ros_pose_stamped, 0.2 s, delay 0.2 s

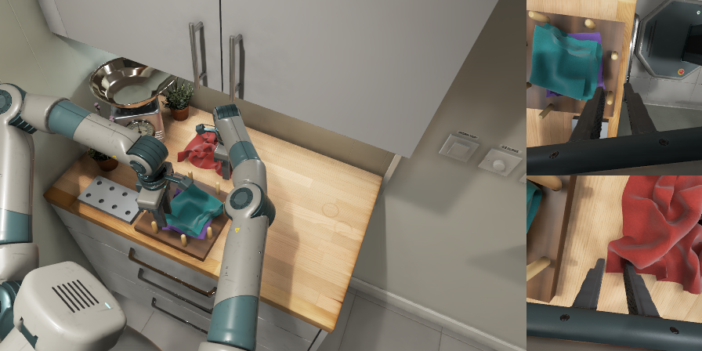R 752 86 18, -1 -1 -100, 99 16 -1, 31. L 439 117 160, 0 0 -100, -96 -26 0, 31. Base. Camera 17 -306 1092, 57 20 -79, 41 -91 6
right_pose: {position: {x: 0.7523, y: 0.0864, z: 0.0176}, orientation: {x: -0.649, y: -0.761, z: 0.005, w: 0.000}}
right_gripper: {position: 0.0310}
left_pose: {position: {x: 0.4394, y: 0.1172, z: 0.1603}, orientation: {x: 0.795, y: -0.607, z: 0.003, w: 0.000}}
left_gripper: {position: 0.0310}
base: {forward: 0.0000, left: 0.0000, turn_left: 0.000}

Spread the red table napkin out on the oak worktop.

right_pose: {position: {x: 0.7522, y: 0.0869, z: 0.0114}, orientation: {x: -0.648, y: -0.761, z: 0.005, w: 0.000}}
left_pose: {position: {x: 0.4394, y: 0.1175, z: 0.1603}, orientation: {x: 0.795, y: -0.607, z: 0.003, w: 0.000}}
base: {forward: 0.0000, left: 0.0002, turn_left: 0.000}
